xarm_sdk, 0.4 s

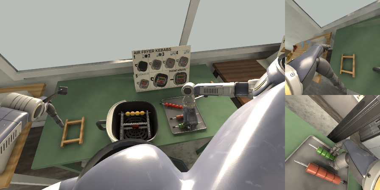R 236 -219 824, 0 0 -100, -95 33 0, 20, tips 15 30 124, 23 64 125, 6 64 125, -10 41 59, -21 40 54. L 503 402 1073, 0 0 -100, -97 -25 0, 96, tips 17 31 114, 23 -122 116, 4 -123 122, -14 -122 116, -34 -117 93. Base. Camera 79 195 1573, 53 -29 -80, -48 -88 0
right.set_servo_cartesian([235.9, -219.1, 824.0, 179.8, 0.2, -109.0])
right.set_gripper_position(175)
right.move_thumb(15.2, 29.6, 123.6)
right.move_index(23.5, 64.2, 124.9)
right.move_middle(6.2, 64.5, 124.7)
right.move_ring(-9.5, 40.6, 59.2)
right.move_little(-21.2, 40.2, 53.7)
left.set_servo_cartesian([502.7, 402.1, 1072.9, -180.0, -0.1, -75.6])
left.set_gripper_position(850)
left.move_thumb(17.2, 30.5, 114.5)
left.move_index(23.3, -122.5, 116.0)
left.move_middle(4.3, -122.8, 121.7)
left.move_ring(-14.0, -122.3, 115.7)
left.move_little(-34.2, -116.6, 93.0)
base.move(0.0, 0.0, 0.0)

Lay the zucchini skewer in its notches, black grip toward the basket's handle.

right.set_servo_cartesian([238.2, -215.3, 866.6, 179.8, 0.1, -109.0])
right.set_gripper_position(42)
right.move_thumb(16.0, 39.1, 121.0)
right.move_index(22.8, 59.3, 123.5)
right.move_middle(5.7, 59.9, 123.3)
right.move_ring(-10.5, 42.3, 55.7)
right.move_little(-21.2, 41.3, 51.5)
left.set_servo_cartesian([502.6, 401.9, 1073.0, -180.0, -0.1, -75.6])
left.move_thumb(17.1, 31.5, 114.1)
left.move_index(23.1, -124.0, 114.1)
left.move_middle(4.5, -122.3, 122.1)
left.move_ring(-14.0, -122.1, 115.8)
left.move_little(-34.2, -116.7, 93.1)
base.move(0.1, 0.0, 0.0)
